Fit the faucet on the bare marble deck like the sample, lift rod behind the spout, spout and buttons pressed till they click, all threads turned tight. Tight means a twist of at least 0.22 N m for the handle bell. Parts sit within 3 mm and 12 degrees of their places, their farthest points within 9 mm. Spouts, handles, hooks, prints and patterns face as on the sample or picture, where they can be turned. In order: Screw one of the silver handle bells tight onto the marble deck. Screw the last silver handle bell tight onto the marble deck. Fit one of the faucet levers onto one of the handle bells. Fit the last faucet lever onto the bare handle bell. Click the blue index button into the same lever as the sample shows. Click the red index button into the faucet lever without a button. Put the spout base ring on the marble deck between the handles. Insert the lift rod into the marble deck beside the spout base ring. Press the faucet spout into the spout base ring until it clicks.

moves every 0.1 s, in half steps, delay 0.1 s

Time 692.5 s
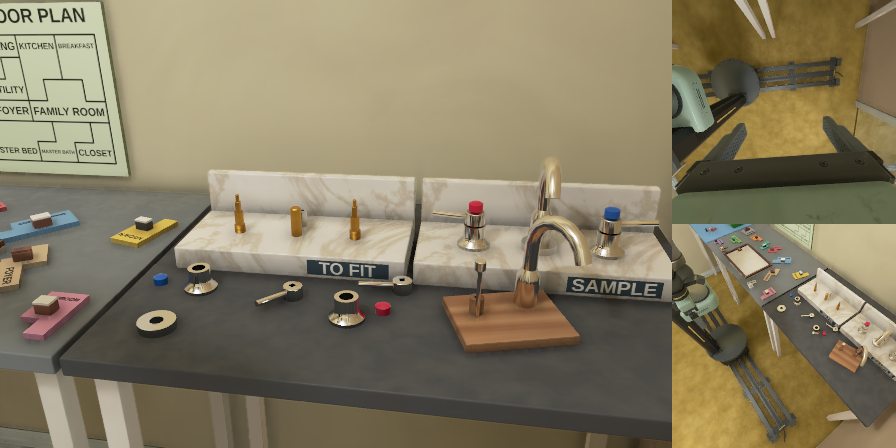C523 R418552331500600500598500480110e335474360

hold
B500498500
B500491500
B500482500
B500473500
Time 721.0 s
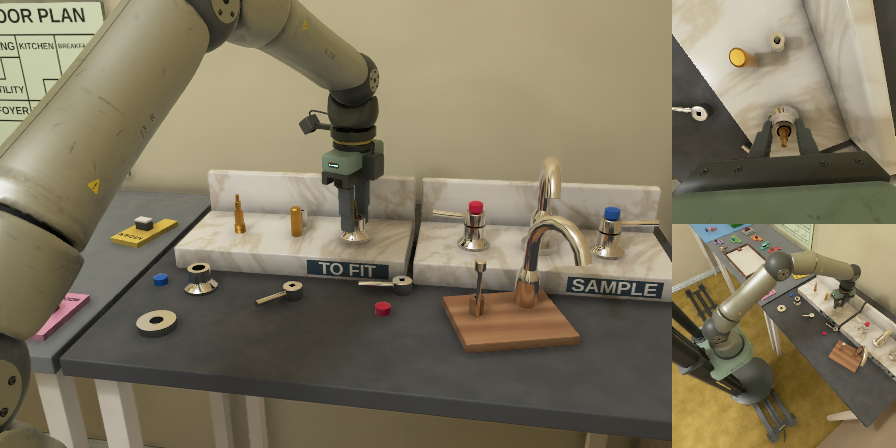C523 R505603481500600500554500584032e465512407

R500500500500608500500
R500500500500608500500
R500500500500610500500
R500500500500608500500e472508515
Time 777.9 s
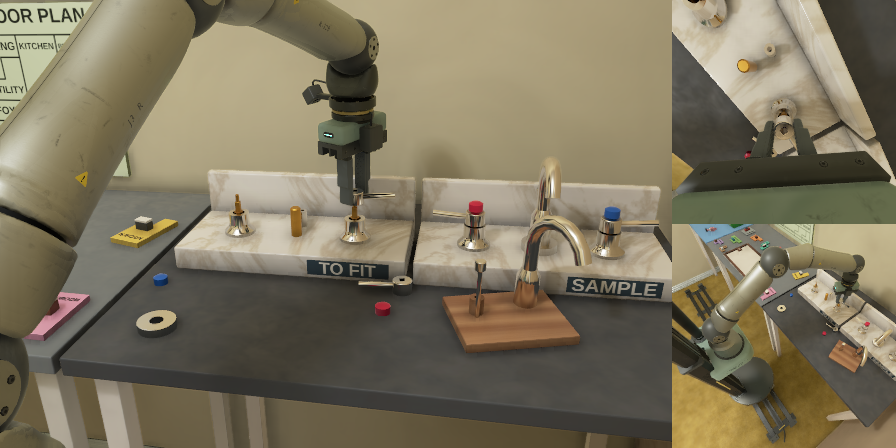C523 R505592481500600501564499577027e463509405

hold
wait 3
R500504500
R499508499
R499512499
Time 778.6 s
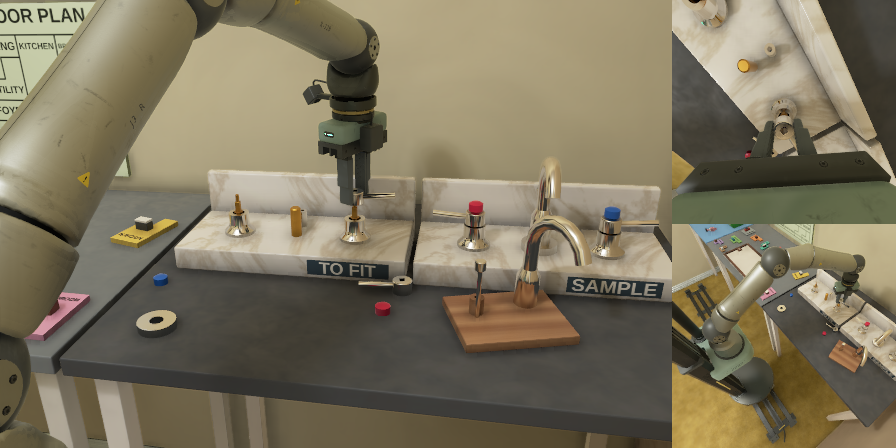C523 R505592481500600500564500577027e463509405

R499516499
R499520499
R500522500
hold
hold
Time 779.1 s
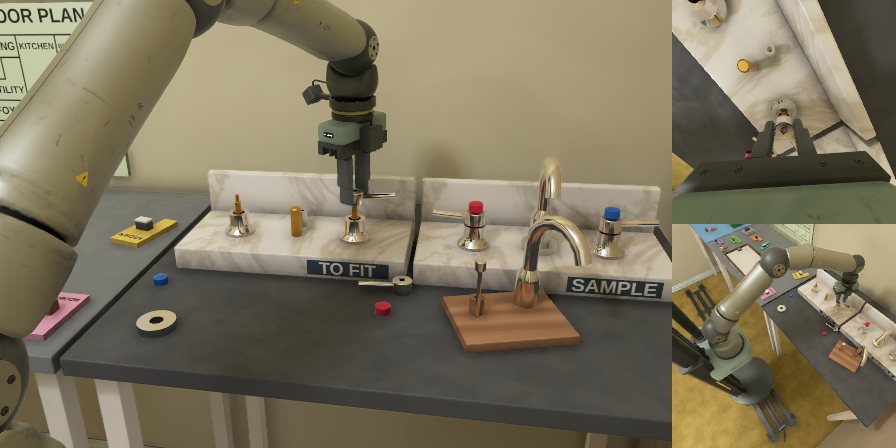C523 R505592481500600501564499577027e463509405

hold
R499514499
R500508500
R500506500497496500500
R500506503499492501500
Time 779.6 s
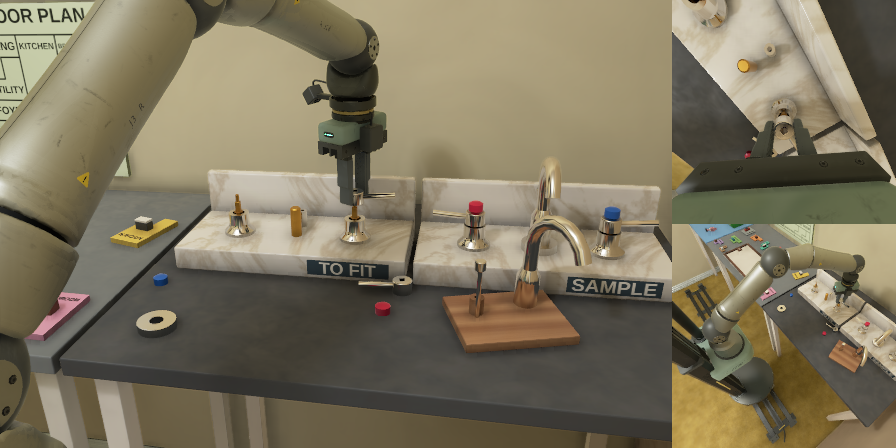C523 R505592481500600501564500577027e463509405

R499506501500492500500
R497506500
R497506497500502500500
R498506496500510500500
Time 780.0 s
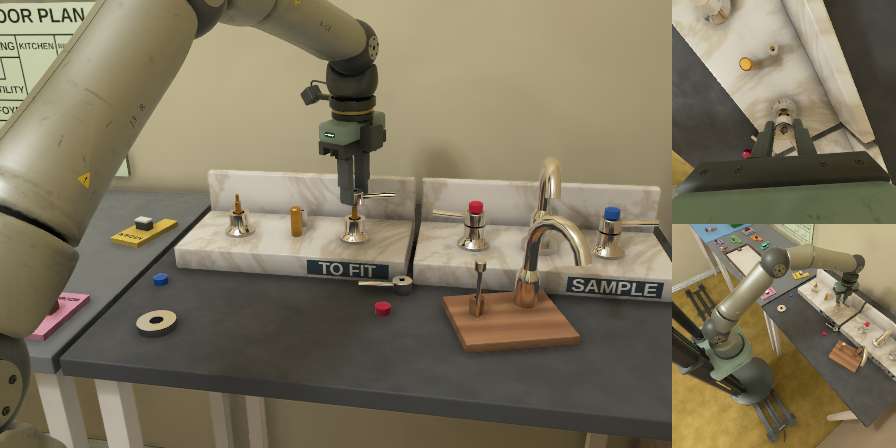C523 R505592481500600500561500579027e463509405

R500506497499512501500
R503506497499512501500
hold
hold
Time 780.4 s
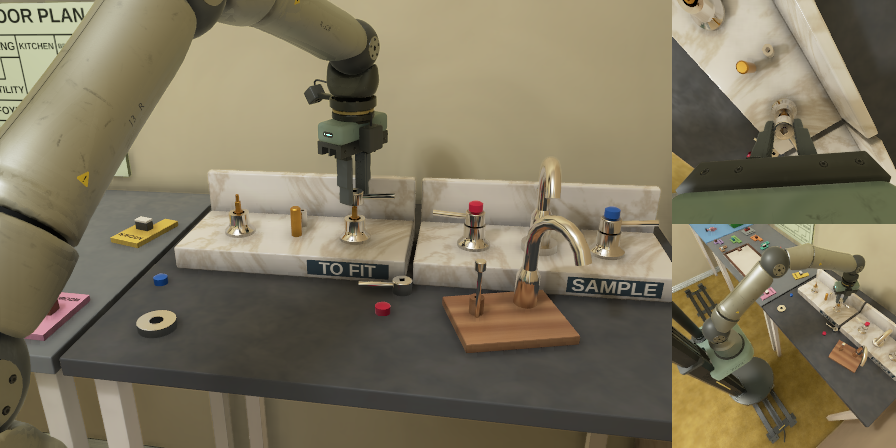C523 R505592481500600501567500574027e463509405

R501510499499496499500
R500512500499492499500
R500518500
R500524500
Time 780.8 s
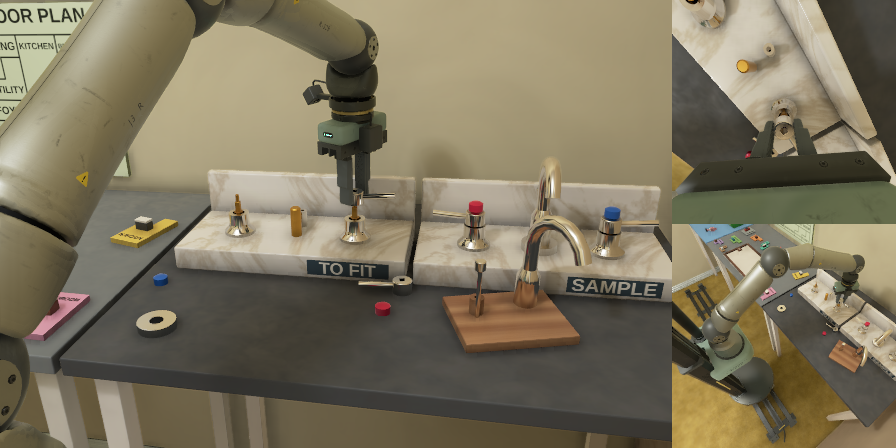C523 R505592481500600501565499576027e463509405

R500530500
R500534500
R500538500
R500540500
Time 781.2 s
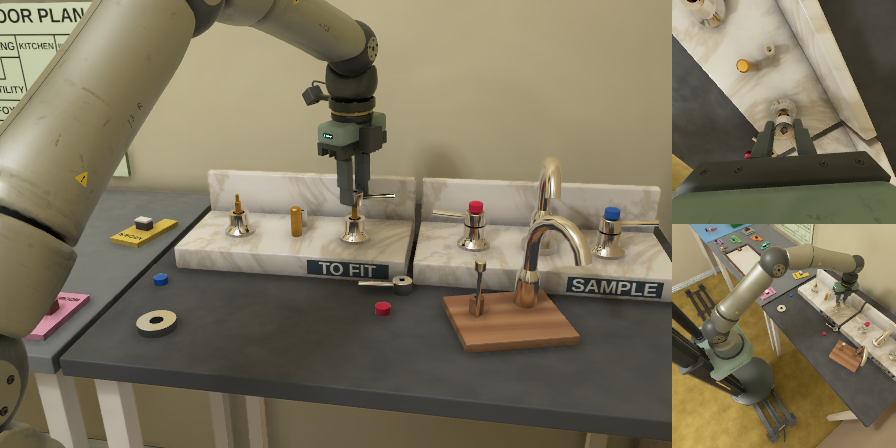C523 R505592481501600501565499576027e463509405

R500542500
R499544499
hold
R499540499
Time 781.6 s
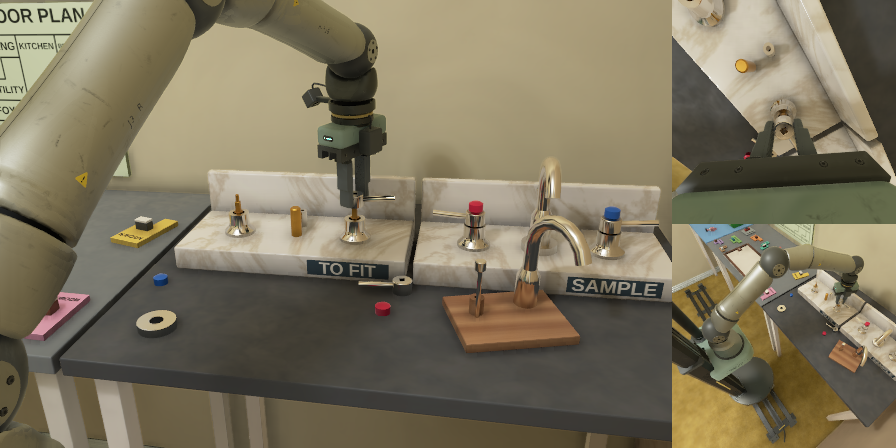C523 R505593481501600502565498576027e463509405

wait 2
R499540499
R499546499
R499550499
R499550499
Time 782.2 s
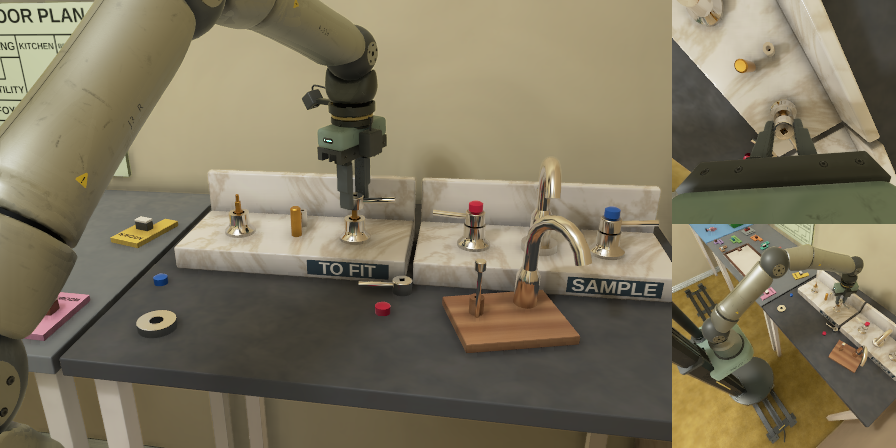C523 R505594481501600502565498576027e463509405

R499550499
R499552499
R499552499
R499552499
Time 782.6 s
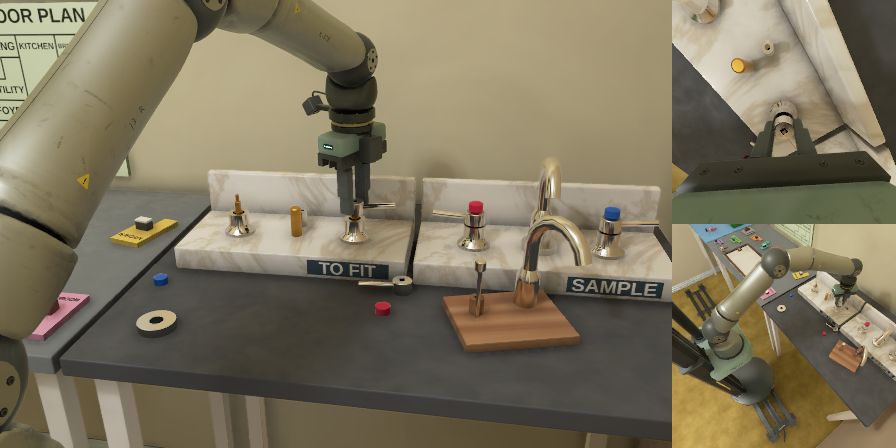C523 R505596481501600502565498576027e463510406

R499552499
R499552499
R499550499
hold
hold
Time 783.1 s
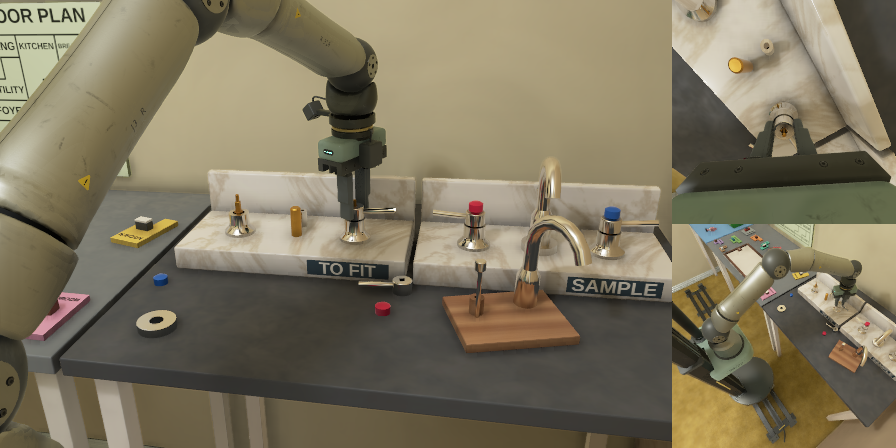C523 R505598481501600502565498576027e463510406

R499538499
R499528499
R499518499
R499510499
R499506499
